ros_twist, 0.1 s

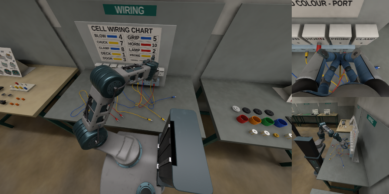R -23 -554 205, 0 -63 -78, -70 55 -44, 6, tips 0 -10 154, 7 0 154, 0 15 156, -14 0 156. Base. Head -83 52. Camera -51 88 736, 7 -62 -78, -99 -12 0

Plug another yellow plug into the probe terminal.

twist: {linear: {x: 0.002, y: -0.061, z: 0.005}, angular: {x: -0.04, y: -0.01, z: -0.04}}
gripper: {position: 0.000}
thumb: {thumb_x: 0.000, thumb_y: 0.000, thumb_z: 0.000}
index: {index_x: 0.000, index_y: 0.000, index_z: 0.000}
middle: {middle_x: 0.000, middle_y: 0.000, middle_z: 0.000}
ring: {ring_x: 0.000, ring_y: 0.000, ring_z: 0.000}
cmd_vel: {linear: {x: 0.000, y: 0.000}, angular: {z: 0.00}}
head: {pan: 0.00, tilt: 0.00}
